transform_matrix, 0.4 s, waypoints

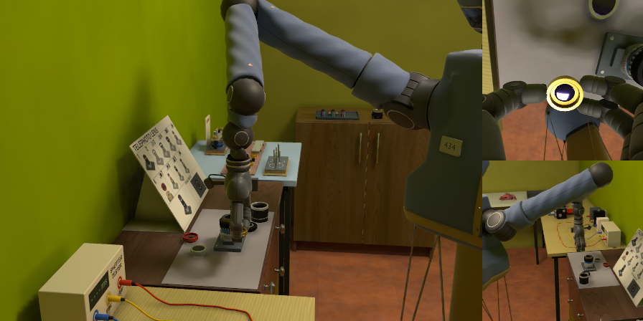R 612 -341 81, 1 0 -100, -65 -76 -1, 35, tips 0 -29 158, 15 29 160, -15 29 160. Base. Camera 1377 703 670, -57 -77 -29, -80 60 -1
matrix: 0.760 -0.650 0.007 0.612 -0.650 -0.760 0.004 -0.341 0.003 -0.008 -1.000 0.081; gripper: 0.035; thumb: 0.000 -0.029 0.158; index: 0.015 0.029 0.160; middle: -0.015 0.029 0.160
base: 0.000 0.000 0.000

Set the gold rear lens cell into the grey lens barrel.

matrix: 0.760 -0.650 0.000 0.574 -0.650 -0.760 -0.005 -0.425 0.003 0.004 -1.000 0.096; gripper: 0.021; thumb: 0.000 -0.025 0.157; index: 0.015 0.026 0.159; middle: -0.015 0.026 0.159
base: 0.000 0.000 -0.001
